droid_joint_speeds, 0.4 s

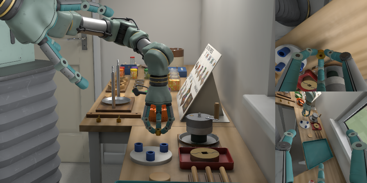R joints 55 44 -19 122 -112 98 -131, 455 -126 1199, 27 81 -51, 96 -27 8, 142, tips 0 -82 147, 71 41 147, -71 41 147. L joints 58 73 -76 115 -134 93 128, 381 396 870, 0 0 -100, -39 92 0, 21, tips 0 18 146, 17 -10 146, -16 -10 147. Torso joints 414. Base. Camera 881 -715 1277, -45 87 -22, 89 46 -1

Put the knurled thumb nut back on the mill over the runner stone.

[0.00, 0.00, 0.00, 0.00, 0.00, 0.00, 0.00, 0.00, 0.000, 0.000, 0.000, 0.000, 0.000, 0.000, 0.000, 0.000, 0.000, 0.20, -0.09, 0.14, -0.20, 0.01, 0.35, 0.34, 0.96, 0.000, 0.000, 0.000, 0.000, 0.000, 0.000, 0.000, 0.000, 0.000, 0.000, 0.000, 0.000, 0.000]
